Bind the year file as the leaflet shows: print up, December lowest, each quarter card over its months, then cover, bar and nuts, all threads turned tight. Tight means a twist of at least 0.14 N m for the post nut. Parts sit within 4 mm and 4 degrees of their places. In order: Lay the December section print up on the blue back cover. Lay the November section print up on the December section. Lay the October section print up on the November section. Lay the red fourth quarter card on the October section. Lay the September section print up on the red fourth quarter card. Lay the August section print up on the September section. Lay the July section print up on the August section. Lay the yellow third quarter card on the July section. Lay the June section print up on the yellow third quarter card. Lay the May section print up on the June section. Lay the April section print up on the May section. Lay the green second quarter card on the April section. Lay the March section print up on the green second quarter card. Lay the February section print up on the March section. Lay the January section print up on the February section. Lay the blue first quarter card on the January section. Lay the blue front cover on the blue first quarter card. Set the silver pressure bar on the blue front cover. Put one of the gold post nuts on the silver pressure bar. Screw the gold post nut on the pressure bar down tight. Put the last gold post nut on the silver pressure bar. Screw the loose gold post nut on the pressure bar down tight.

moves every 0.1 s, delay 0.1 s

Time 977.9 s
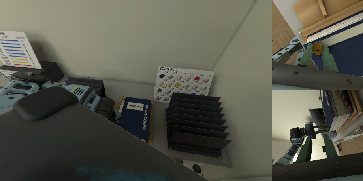C545 R528633272432502573503600500029e568620155 L464646310500600500585501552025e394564317 E530545

L501500501502560499500
L501500501502560499500
L501500501502561499500
L501500501501561499500e503494503
L502500501501561499500
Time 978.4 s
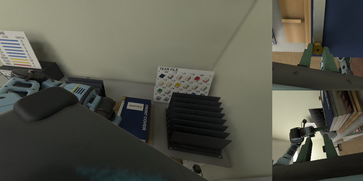C545 R528632272432502573503600500029e568620155 L464646310500600500584500446025e395561318 E530545

L502500501502561499500
L502500500502561499500
L502500500501561499500e504494504
L502500500501561499500
L502500500501561499500
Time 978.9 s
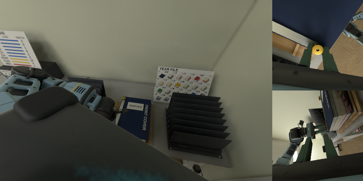C545 R528633272432502573503600500029e568620155 L464646310500600499489499401025e396559320 E530545

L502500499502561499500
L502500499502561499500e504494505
L501500499501561499500
L501500499501560499500
L501500499501560499500
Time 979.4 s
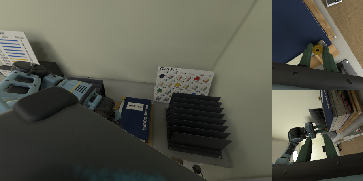C545 R528632271432502573502600500029e568619155 L464646310499600500405499468025e397556321 E530545

L501500499501561499500e505492504
L500500499501561499500
L500500499501560499500
L500500499501559500500
L499500499501560500500e506491504
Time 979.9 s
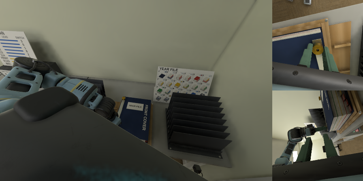C545 R528632272432502573503600500029e568620155 L464646310500600500430500572025e400553324 E530545

L499500499501556500510
L499500499500535500508
L499500500500512500500
hold
L500500500500496500500
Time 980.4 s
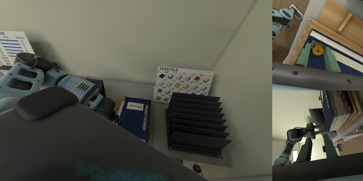C545 R528633272432502573503600500029e568620155 L464647310500600500488500599033e402550325 E530545

L501500500500475500500
L500500500499453500500
L500500500499443500500e496507497
L500500500499441501500
L500500500499441500500
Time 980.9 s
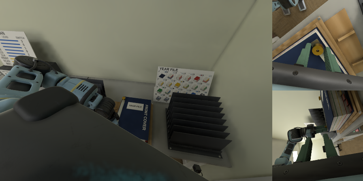C545 R528633272432502573502600500029e568620155 L464646310500600500427500569033e400553323 E530545

L500500500499441500500
L500500500499441500500e497505497
L501500500499441500500
L501500500499441500500
L500500500499441500500
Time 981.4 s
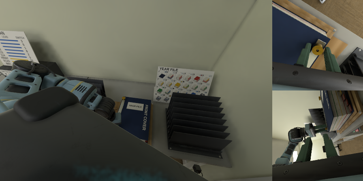C545 R528632272432502573503600500029e568620155 L465646310500600500406500465033e397557321 E530545

L500500500499441500500e498503498
L500500500499441500500
L501500500499441500500
L500500500498441500500
L500500500498441500500e498503498
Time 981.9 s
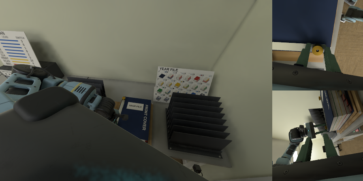C545 R528633272432502573503600500029e568620155 L464646310500600500490500401033e395560319 E530545

L500500500499441500500
L500500500499441500500
L500500500498441500500
L500500500498441500500e499503499
L500500500499441500500
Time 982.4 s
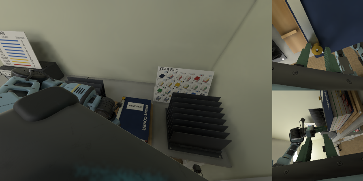C545 R528632272432502573503600500029e568620155 L465646310500600500585500447033e394562318 E530545

L500500500499441500500
L500500500499441500500
L500501500499441500500e499503498
L500500500499441500500
L500500500499441500500
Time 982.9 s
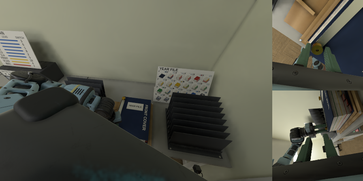C545 R528632272432502573503600500029e568620155 L464646310500600500586500552033e393564317 E530545

L500501499498444500467
L500500500499465500500
L500500500500488500500e500498501
hold
L500500500500504500500
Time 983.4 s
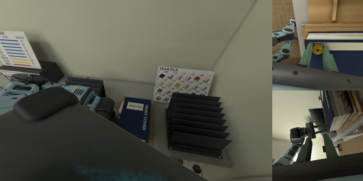C545 R528632272432502573503600500029e568620155 L464646310500600500537500593025e393565316 E530545

L500500500501525500500
L500500501501547500500
L500500501501557500500
L500500501502559499500e502494503
L500500501502559499500
